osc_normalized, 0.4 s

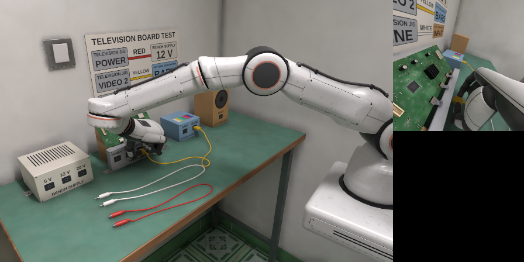R 725 238 32, 29 -16 -94, -19 -98 10, 5, tips 24 48 154, 26 85 156, 9 63 91, -14 61 81, -31 59 74. Base. Camera 45 789 508, 57 -71 -41, -78 -63 0

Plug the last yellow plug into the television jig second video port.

[0.013, 0.001, -0.003, 0.000, 0.000, 0.000, 1.00, 0.000, 0.000, 0.000, -0.002, -0.006, -0.002, 0.000, 0.006, -0.006, 0.000, 0.000, 0.000, 0.001, 0.001, -0.006, 0.000, 0.000, 0.000]
